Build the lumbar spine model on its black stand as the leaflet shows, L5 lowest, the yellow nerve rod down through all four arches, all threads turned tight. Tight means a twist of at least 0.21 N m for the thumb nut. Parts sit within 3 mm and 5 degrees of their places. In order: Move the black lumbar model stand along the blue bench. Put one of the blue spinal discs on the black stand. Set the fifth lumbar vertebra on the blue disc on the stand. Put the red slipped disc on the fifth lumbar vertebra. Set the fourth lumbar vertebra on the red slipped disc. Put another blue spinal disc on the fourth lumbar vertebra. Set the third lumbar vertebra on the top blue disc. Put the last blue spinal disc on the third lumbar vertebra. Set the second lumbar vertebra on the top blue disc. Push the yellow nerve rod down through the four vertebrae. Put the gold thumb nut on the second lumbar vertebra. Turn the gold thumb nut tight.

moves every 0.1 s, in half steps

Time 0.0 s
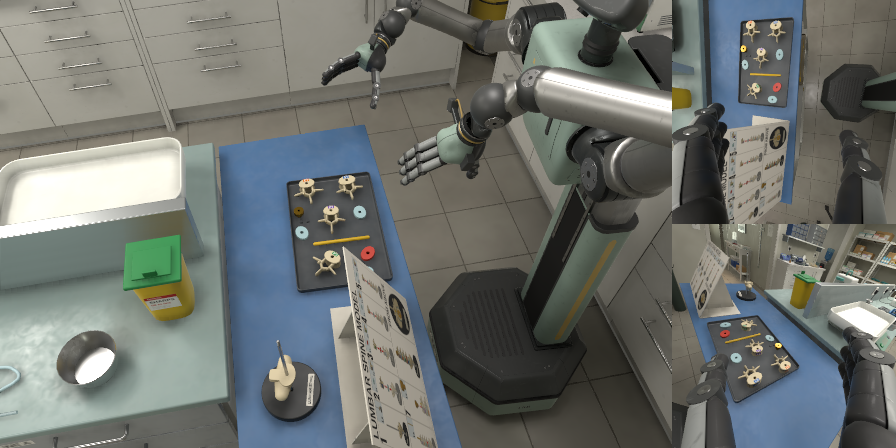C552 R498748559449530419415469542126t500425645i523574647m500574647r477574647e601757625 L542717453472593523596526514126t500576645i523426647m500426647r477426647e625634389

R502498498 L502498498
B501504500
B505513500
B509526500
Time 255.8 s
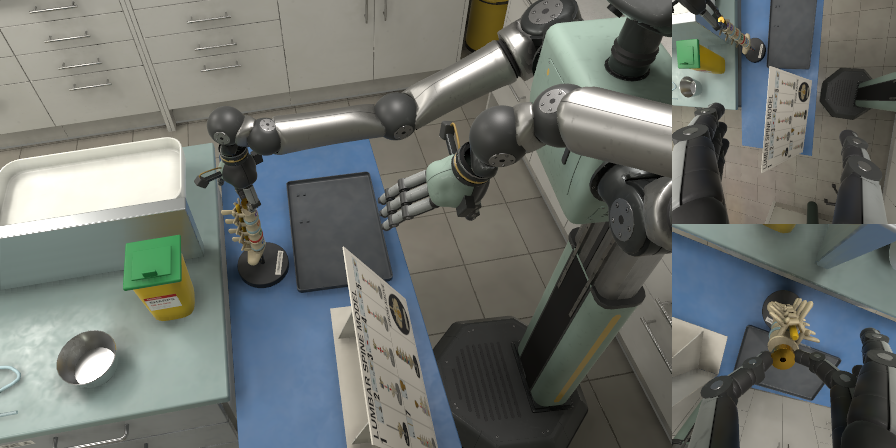C552 R436747463499600500452500588020t500479644i523588640m500517645r477586640e522704482 L529681398472593523596526514126t500576645i523426647m500426647r477426647e613598335

R503502505500606500500i500493504r500493503
R503500505500582500500r500493503
R501500504500540500500i500495503
hold
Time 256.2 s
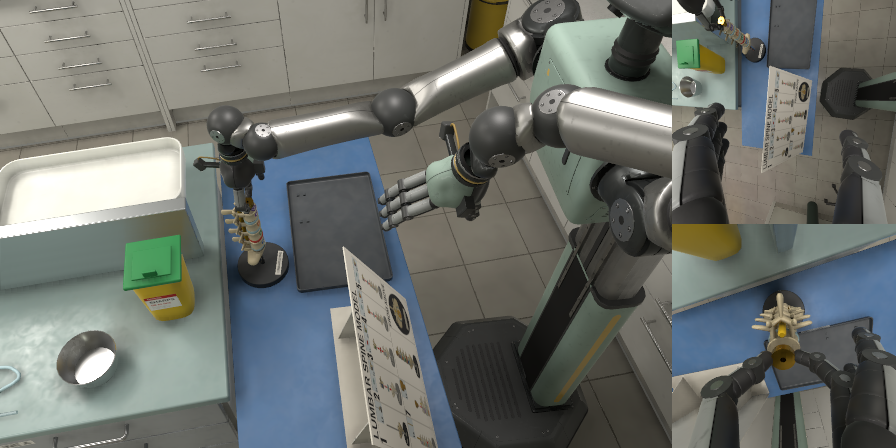C552 R436747463500600500506500600021t500479644i523581644m500517645r477578644e521699479 L529681398472593523596526514126t500576645i523426647m500426647r477426647e612598335

hold
hold
R503500505500516500500e498494498
R503500505500528500500
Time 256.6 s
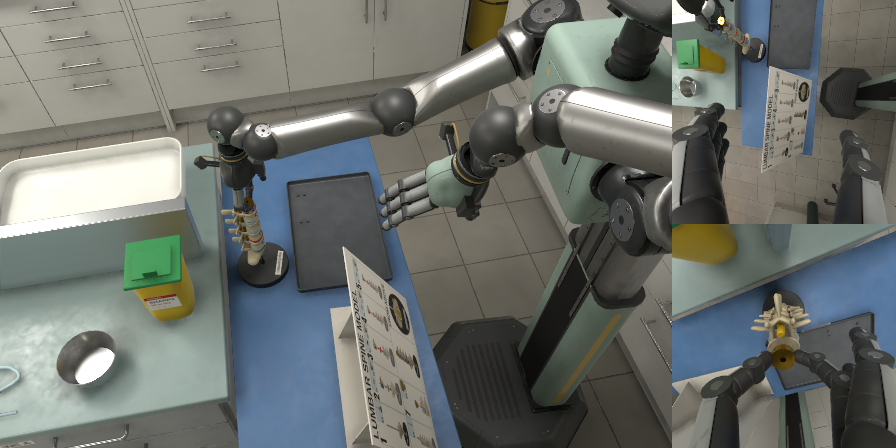C552 R437747463500600500513500599021t500479644i523579645m500517646r477578645e521699479 L529681398472593523596526514126t500576645i523426647m500426647r477426647e613598335

R501500504500520500500
hold
R503500505500504500500
hold
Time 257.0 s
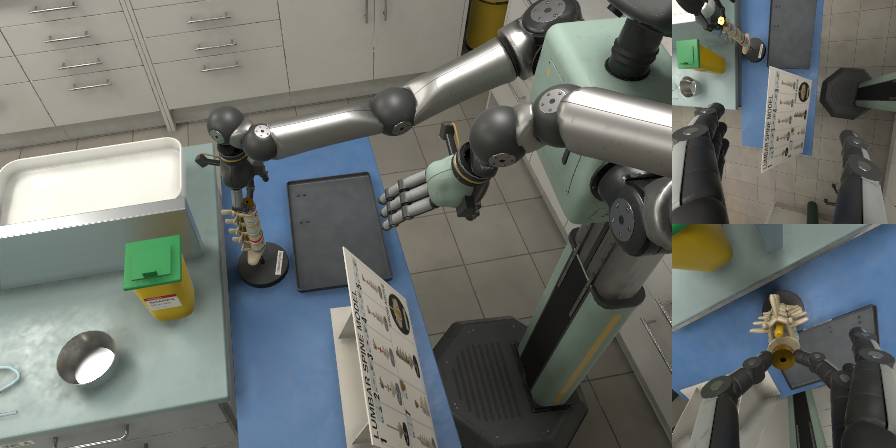C552 R437747463500600500518500598021t500479644i523579645m500517646r477578645e521698479 L529681398472593523596526514126t500576645i523426647m500426647r477426647e613598335

R501500504500504500500
R501500504500516500500
R503500505500526500500
R503500505500520500500
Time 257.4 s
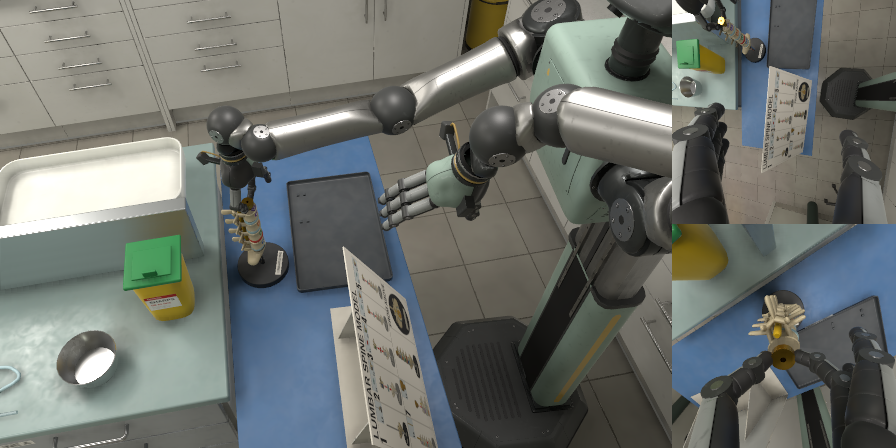C552 R437747463500600500529500596021t500479644i523579645m500517646r477578645e521697478 L529681398472593523596526514126t500576645i523426647m500426647r477426647e613598335

hold
hold
R503500505500516500500
R503500505500526500500
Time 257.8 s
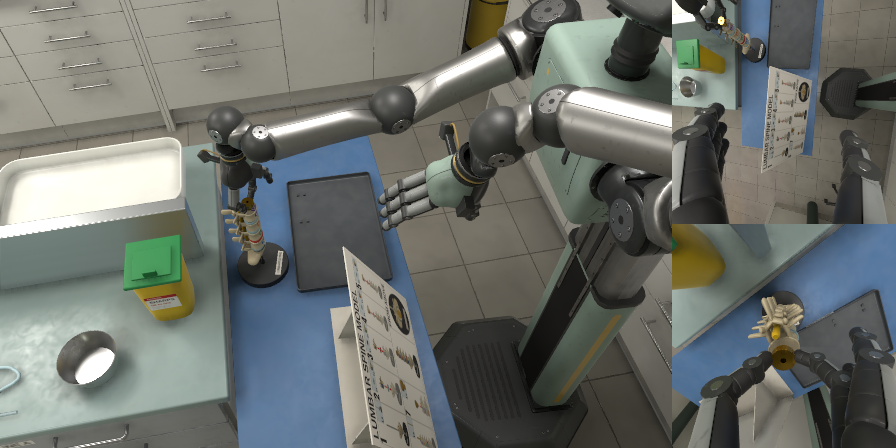C552 R436747463500600500537500593020t500479644i523579645m500517646r477578645e520696478 L529681398472593523596526514126t500576645i523426647m500426647r477426647e613598335

R504500503500520500500
R508500501
hold
hold
